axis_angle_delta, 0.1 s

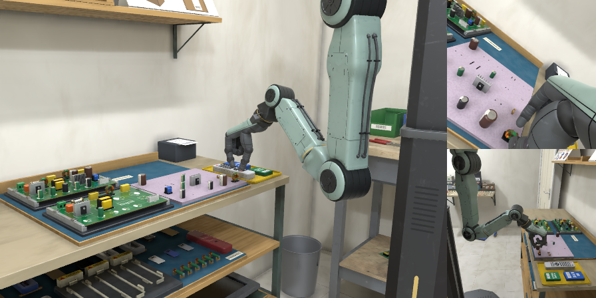R 448 -172 84, 7 -1 -100, 97 -22 7, 8, tips 20 37 148, 21 75 150, 8 53 90, -13 48 80. Base. Camera -158 1022 418, 47 -86 -21, -87 -49 1

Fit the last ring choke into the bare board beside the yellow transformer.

position: -0.4 -1.0 -0.2; rotation: -0.90 0.44 -0.04 0.5; gripper: 0.8; thumb: 0.0 0.0 0.0; index: 0.0 0.0 0.0; middle: -0.1 0.0 0.0; ring: 0.0 0.0 0.0
base: 0.0 0.0 0.0
